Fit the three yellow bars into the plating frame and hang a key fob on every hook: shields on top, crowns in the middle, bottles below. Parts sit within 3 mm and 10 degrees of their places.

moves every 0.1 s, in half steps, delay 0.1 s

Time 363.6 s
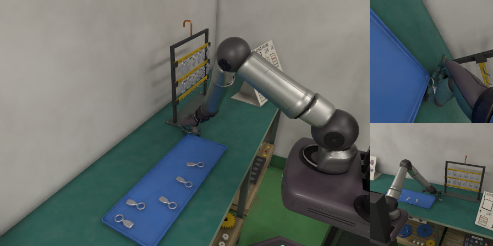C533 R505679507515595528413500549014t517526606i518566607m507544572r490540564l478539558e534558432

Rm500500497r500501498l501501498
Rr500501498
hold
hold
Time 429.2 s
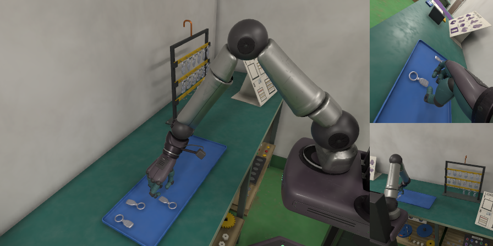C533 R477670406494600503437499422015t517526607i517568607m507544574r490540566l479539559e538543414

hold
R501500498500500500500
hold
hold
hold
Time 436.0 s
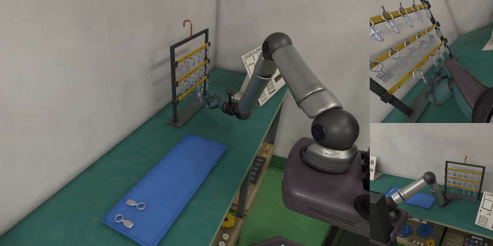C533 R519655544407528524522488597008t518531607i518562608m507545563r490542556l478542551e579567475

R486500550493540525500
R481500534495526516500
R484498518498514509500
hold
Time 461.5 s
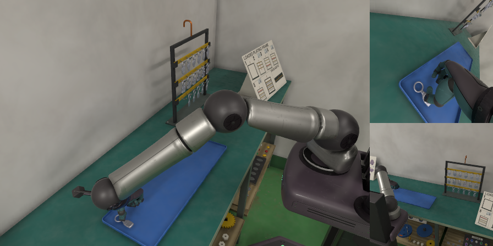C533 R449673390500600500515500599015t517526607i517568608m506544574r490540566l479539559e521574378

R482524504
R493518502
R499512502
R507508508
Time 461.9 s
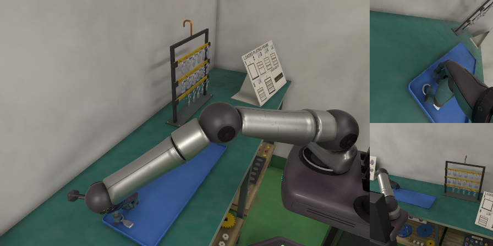C533 R445678391500600500515500599015t517526607i517568608m506544574r490540566l479539559e519582378

R516504515
R528504526
R537504534
R539502538t499499500
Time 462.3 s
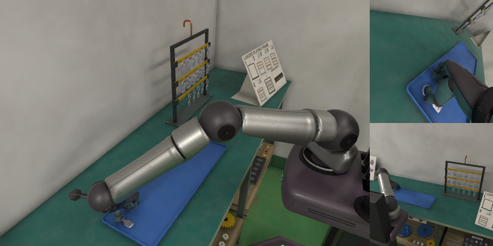C533 R446678393500600500515500599015t518526606i517568608m506544574r490540566l479539559e519580379

R537502537
R531502529
R522502520
R513496510
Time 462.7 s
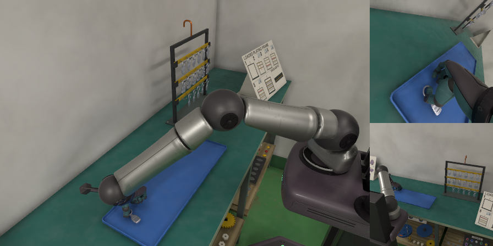C533 R451678398500600500515500599016t517525606i517568608m506544574r490540566l479539559e520573381

R506488505
R503480500
R501468498t500501500
R502454491
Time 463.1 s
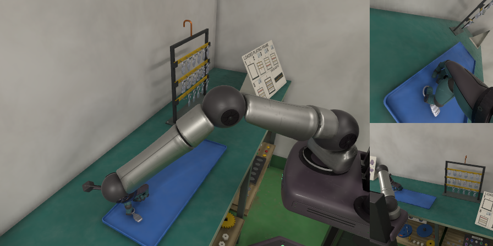C533 R453678399500600500515500599016t517525606i517568608m506544574r490540566l479539559e521572381

R505438484500502500500e513466503
R508414471497510500500
R509396459494520501500
R514394450489540501500
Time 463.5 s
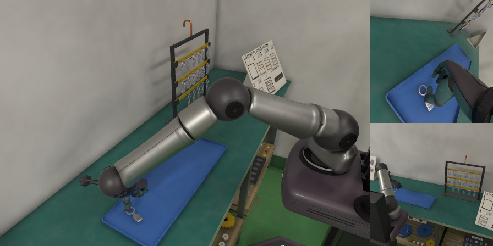C533 R453668397500600500516500599015t517526606i517568608m506544574r490540566l479539559e523566381

R520414445486556499500
R526472454488562496500
R530534468495558491500
R529578485501542488500
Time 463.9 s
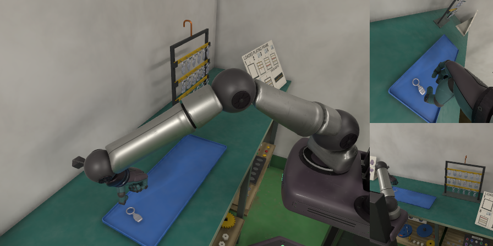C533 R455654388499600494541506591015t517526606i517568608m506544574r490540566l479539559e525562381

R524590496504526488500
R518576503505514491500
R512558507505506494500
R506534505
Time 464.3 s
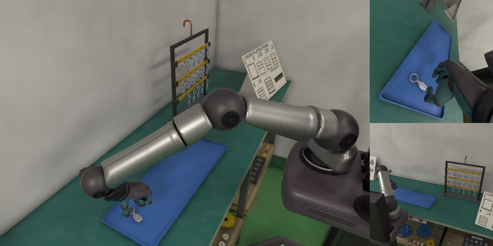C533 R459667386504600495558502581015t517526606i517568608m506544574r490540566l479539559e520574380

hold
hold
hold
hold
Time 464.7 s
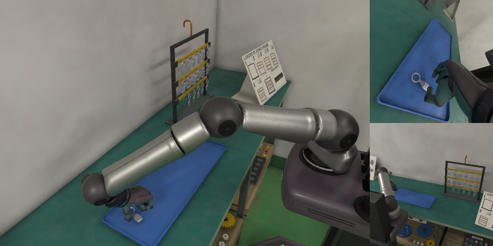C533 R460672387505600496559500581015t517526606i517568608m506544574r490540566l479539559e519578380

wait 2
R502504494500518500500
R500510487500534500500
R500516487500534500500
R501520493
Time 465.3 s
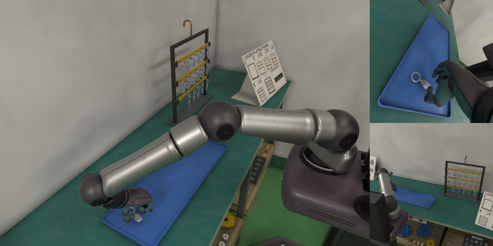C533 R459673386505600496567500574015t517526606i517568608m506544574r490540566l479539559e518581380

R501524498
R503528500
R502526501
R502520501t501505500i501495500
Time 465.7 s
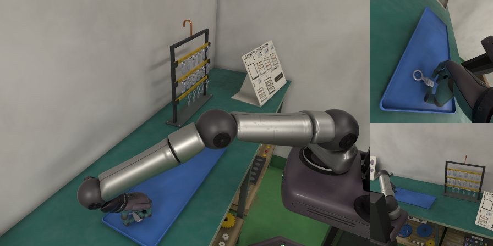C533 R459677385505600495572500570015t517526606i517568608m506544574r490540566l479539559e517587380

R502512501
Ri500495500
R503506500t500501500i500496501
Rt500500499i500498499
Rt501504498i501495498m500500497r500500497l501501498
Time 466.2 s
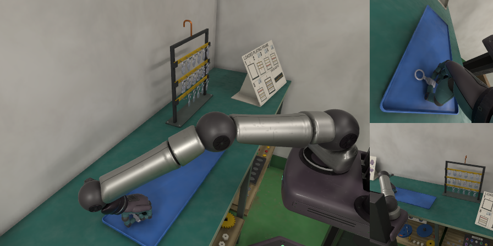C533 R459679385505600496572500570009t517530606i518563607m506544574r490540566l479539559e517589380

Rt500507497i501493497
Rm500500497r500500497l501500497
Rt501508497i502491497m500500497r500500497l500500498
Rm500500497r500500497l500500498
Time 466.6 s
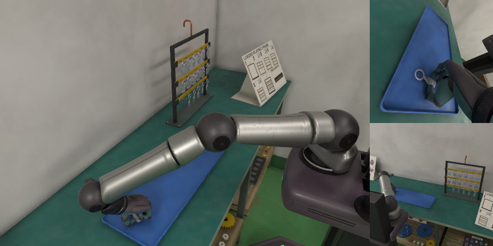C533 R459679385505600496572500570008t517530606i518563607m506544571r490540563l479539557e517589380

Rm500500497r500500497l500500498
hold
Rm500500497r500501497l500501498
hold
Rm500500497r500501498l500501498
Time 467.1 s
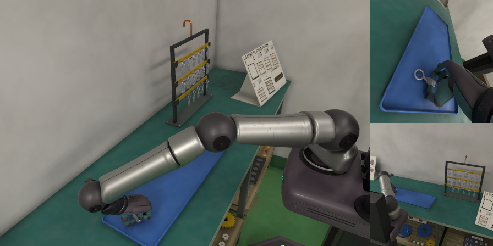C533 R459679385505600496572500570008t518531606i519563607m506544566r490541559l479540553e517589380

R505498504497500500500
R507488508496500502500m500501498r499501498l500501498
R511474521489500507500
R521462539478500516500e515392552
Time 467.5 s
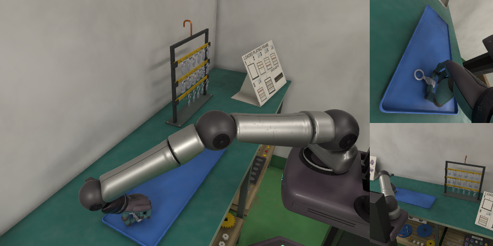C533 R459678386504600494572501570008t518530606i519563607m506544563r490542556l478541551e517588381

R531454565465502526500e534352587
R545454596454502533500e552338619
R556456617451504540500e572342639
R564460636452504546500
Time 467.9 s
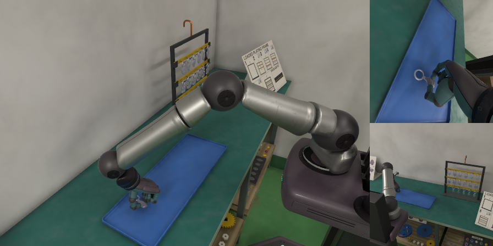C533 R463672396490596475570524567008t518530606i519563608m506545563r490542556l478542551e521567392

R571464646455504548500
R572470652463504547500
R571474656473504548500
R570478655483504545500
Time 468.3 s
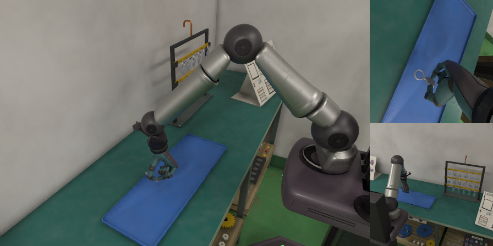C533 R472666416468583455562554556008t518530606i519563608m506545563r490542556l478542551e536546417

R567482655491504544500
R565484654500506543500e600478606
R565484654508508542500e599484594
R564484653517510541500e596490582
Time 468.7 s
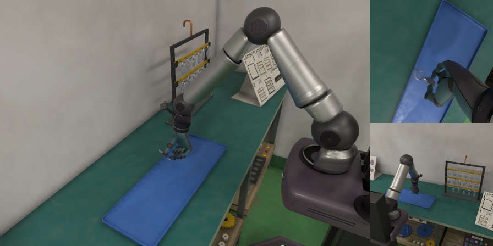C533 R482663444445568451546573550008t518530606i519563608m506545563r490542556l478542551e552539435

R562484652526512538500e588492566
R560488651535514537500
R557488648543518536500
R556488650550520536500
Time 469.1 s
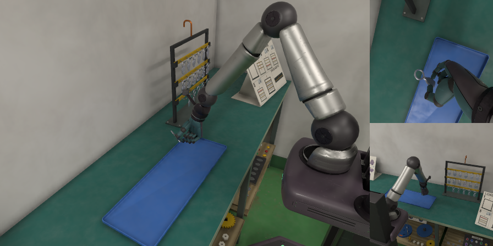C533 R491660470428560464533574559008t518530606i519563608m506545563r490542556l478542551e567538448

R553490647559524535500
R551490646565526533500
R545490641571530532500
R540490637576532529500
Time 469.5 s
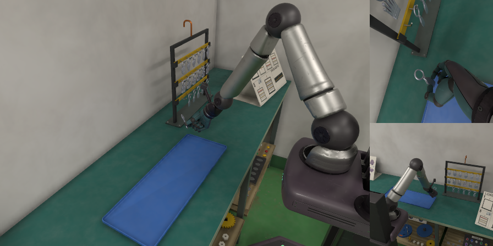C533 R499658495415552492528558577008t518530606i519563608m506545563r490542556l478542551e572540453

R534490630579532528500
R527490625580534524500
R520492612577532522500
R511494594569532518500
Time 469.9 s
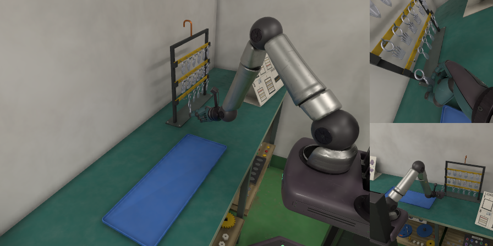C533 R504656516410536523535531589008t518530606i519563608m506545563r490542556l478542551e562550457

R499496573555526514500
R491496551540518511500
R488498531524512506500
R491498515512506504500
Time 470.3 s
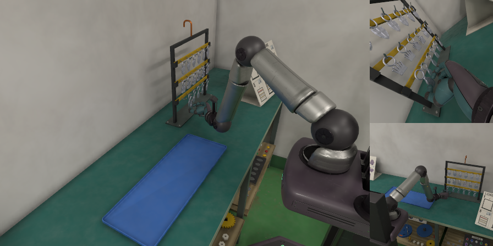C533 R505655530412517545546504588008t518530606i519563608m506545563r490542556l478542551e553565461

hold
hold
hold
hold
hold
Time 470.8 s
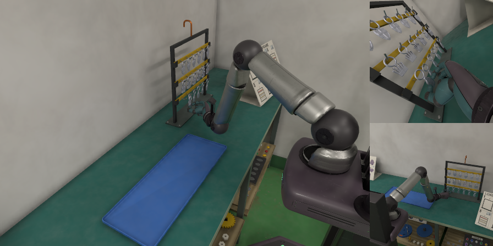C533 R503655533413513548549500587008t518530606i519563608m506545563r490542556l478542551e551568461

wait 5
R489496504498500496500
R477496510495498494500
R469500514
R471510515
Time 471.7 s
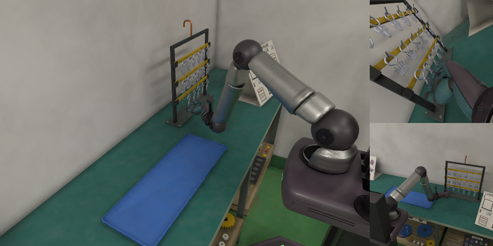C533 R501655534413516548548501588008t518530606i519563608m506545563r490542556l478542551e551567461

R477518513
R481522511
R488522506
R493522502
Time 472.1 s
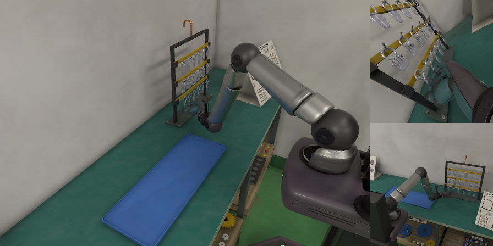C533 R497658536413517547548501588008t518530606i519563608m506545563r490542556l478542551e550570461

R498516499
hold
hold
hold
hold
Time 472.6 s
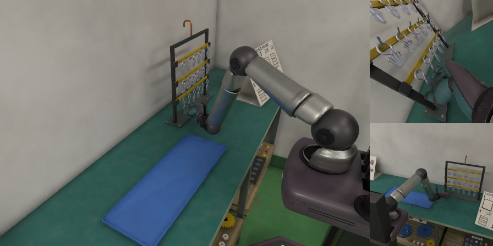C533 R496660536413517547548501588008t518530606i519563608m506545563r490542556l478542551e549573462

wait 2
Rt500504498i500495498
Rt499500500i500499500
Rt500498500i500502500
Rt500497500i500503500
Rt500497500i500504500m500500502r500499502l500499501
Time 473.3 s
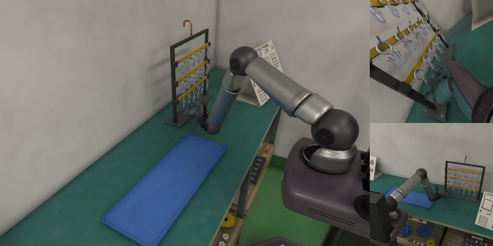C533 R496660536413517547548501588009t518530606i519563608m506545563r490542556l478542551e549573462

Ri499502500m500499506r500497503
Rt499500500i499501500m500500506r500499506l501498505
Rt499500500m500500506r500500504l501499504
Rm500500505r500500503
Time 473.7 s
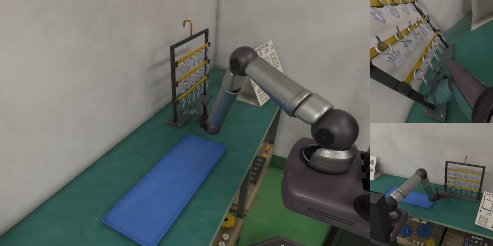C533 R496660536413517547548501588013t518527606i518566608m506544568r490540559l478540553e549573462

Rm500499504r500501504l500500502
hold
Rm500500501r500500502l500500502
R504498498m500500501r500500502
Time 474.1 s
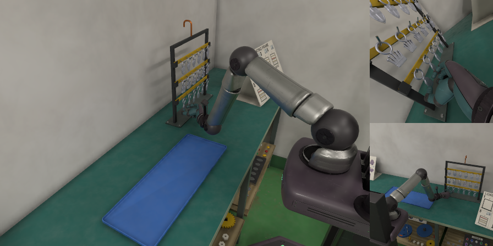C533 R496660536413517547548501588013t517527606i518566608m506543573r490541564l478539557e549573462

R509496495l501500502e495496494
R519496489500500497500t499494500i499506500r500500501e498490493
R529496472500498487500t498492500i498510500
R540498452498496473500t498492500
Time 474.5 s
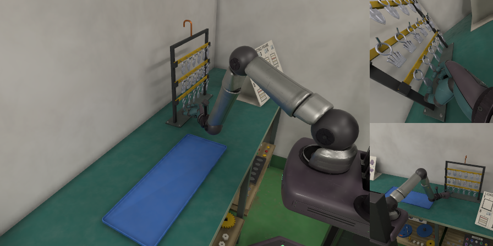C533 R497660536413517547548501588015t517526606i518568608m506543574r490541566l479539559e549573461

R541496418497494458500t499495500
R539498388496492444500
R531498365493492437500t501499500
R524500349489492436500
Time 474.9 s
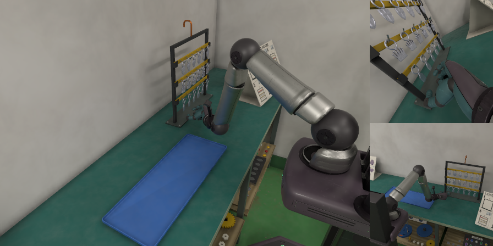C533 R504661525417535544545493589027t515517606i516576608m506543574r490541566l479539559e548564456

R517500344487494439500
R513502340484496442500
R508502339483498447500
R507504338481500450500
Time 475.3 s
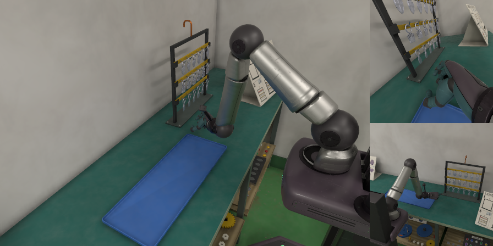C533 R507662503431561539538485591028t516517607i516576608m506543574r490541566l479539559e544550439

R507506338480504454500
R504506338479506456500
R504508338477508457500
R502510337475510460500
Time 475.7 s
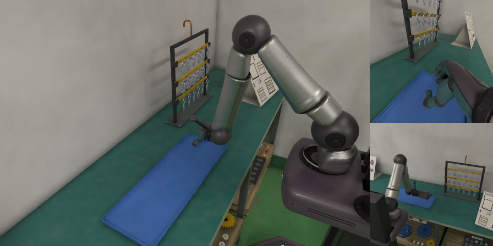C533 R509663474454583532534484593028t516517607i516576608m506543574r490541566l479539559e542541421

R504512338474512462500
R504514338473514464500
R504518338470516467500
R504520344469518468500
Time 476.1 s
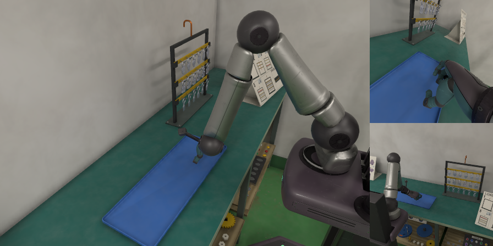C533 R511665447474594522537488592028t516517607i516576608m506543574r490541566l479539559e543538411

R503524358470520470500
R503526378472520474500
R503530408476518479500
R502530438479516484500
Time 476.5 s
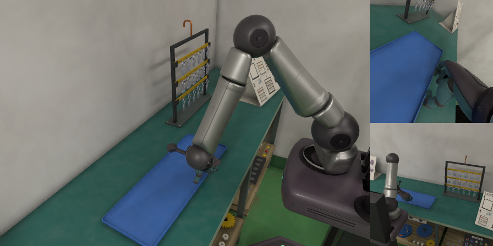C533 R512669426490599511544495590028t516517607i516576608m506543574r490541566l479539559e540540409

R503522467
R502512484492506494500
hold
hold
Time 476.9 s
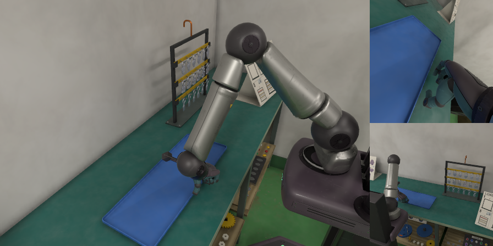C533 R512673415500600501551500586028t516517607i516576608m506543574r490541566l479539559e536544410

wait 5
R503500502
hold
hold
R503510502
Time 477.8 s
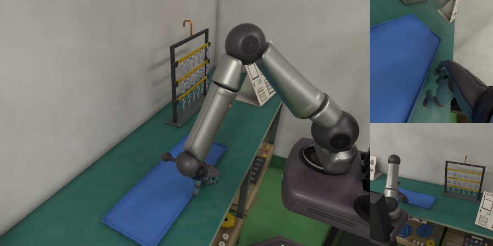C533 R512674415500600500552500586028t516517607i516576608m506543574r490541566l479539559e536545411

R502520501
R500526503
R498524503
R496518505
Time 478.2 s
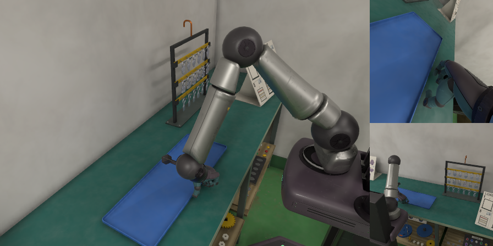C533 R512677415500600500552500586028t516517607i516576608m506543574r490541566l479539559e535547411

R494512505
R489506507
R484502511
R474500518
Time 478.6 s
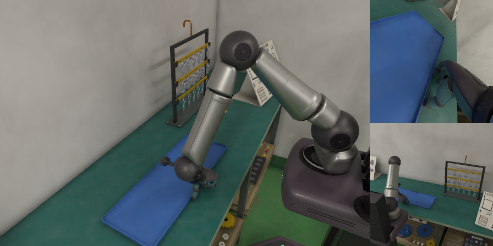C533 R510679416500600500552500586028t516517606i516576608m506543574r490541566l479539559e533549411

R462498523
R447498532500498500500
R435498538
R427498545
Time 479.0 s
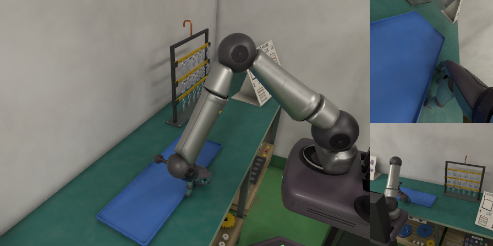C533 R504679420500600500551500586028t515517606i516577608m506543574r490541566l479539559e532551413

R420498547
R418498550t501500500
R416500549500498500500
R418500550e479540511
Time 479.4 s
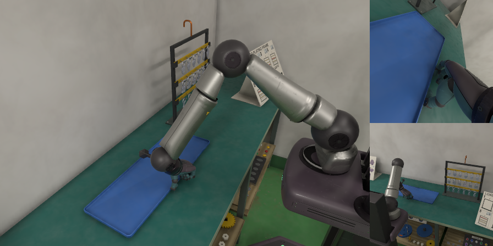C533 R491679427501600500551500586028t516517606i516577608m506543574r490541566l479539559e529556416

R419498549500498503500
R427498545500498503500t501500500
R434500540
R446498534
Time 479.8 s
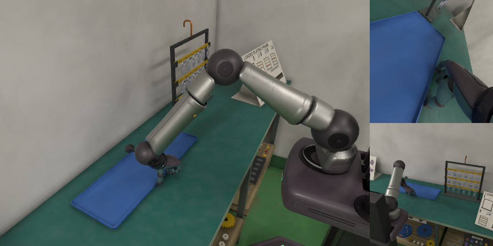C533 R477679435500600500550500587028t516517606i516577608m506543574r490541566l479539559e526562419

R456498527t501500500
R468498518500498500500
R480498512
R489500507t501500500i500499499
